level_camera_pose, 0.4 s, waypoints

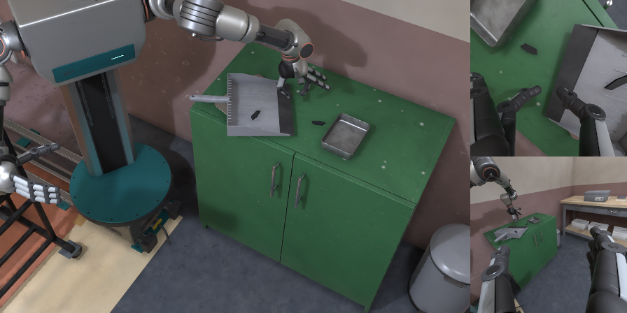R -439 1068 819, 97 16 19, 19 1 -98, 126, tips 0 -75 145, 23 74 147, 0 74 147, -23 74 147. L 198 1288 1305, 18 98 -6, -97 16 -18, 23, tips 0 21 145, 23 -101 131, 0 -19 147, -23 -103 129. Base. Camera 2180, 0 78 63, 100 0 0
R390767455597516519519501402126t500500500i500500500m500500500r500500500 L550822576518598494403516482023t500500500i500500500m500500500r500500500 B500500500

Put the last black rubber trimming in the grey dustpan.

L556822572512599498422508438023i500498498r500499500
